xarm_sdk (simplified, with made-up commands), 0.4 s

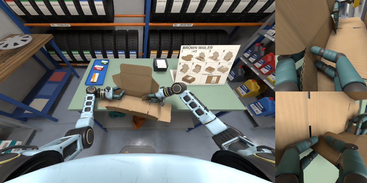R 465 -87 919, 15 68 -72, 14 71 69, 14, tips 18 -14 131, 19 16 131, -19 14 131, -19 -15 131. L 503 98 917, 12 -96 -25, -98 -8 -18, 0, tips 19 -13 119, 19 -24 129, -19 -18 129, -19 -6 123. Base. Head 0 55. Camera 122 -4 1489, 58 0 -82, 0 -100 0
right.set_servo_cartesian([465.0, -86.5, 919.4, 136.2, 0.4, 168.1])
right.set_gripper_position(107)
right.move_thumb(18.3, -13.9, 130.8)
right.move_index(18.6, 16.4, 131.4)
right.move_middle(-18.6, 13.9, 130.6)
right.move_ring(-18.6, -14.7, 130.8)
left.set_servo_cartesian([502.9, 98.0, 916.7, -143.9, -72.0, -120.3])
left.set_gripper_position(0)
left.move_thumb(19.3, -12.9, 119.0)
left.move_index(18.6, -24.2, 129.4)
left.move_middle(-18.6, -18.4, 129.0)
left.move_ring(-18.6, -6.1, 123.3)
base.move(0.0, 0.0, 0.0)
head.move(-0.1, 54.9)

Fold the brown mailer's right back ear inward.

right.set_servo_cartesian([460.3, -80.9, 932.2, 138.1, 0.0, 168.2])
right.set_gripper_position(145)
right.move_thumb(18.3, -15.9, 130.8)
right.move_index(18.6, 19.2, 132.7)
right.move_middle(-18.6, 15.5, 130.9)
right.move_ring(-18.6, -15.0, 130.9)
left.set_servo_cartesian([500.3, 93.5, 906.9, -146.3, -71.8, -118.2])
left.move_thumb(18.2, -14.5, 118.7)
left.move_index(18.6, 2.9, 118.1)
left.move_middle(-18.6, 7.6, 115.9)
left.move_ring(-18.6, -24.6, 108.7)
base.move(-0.2, 0.0, 0.0)
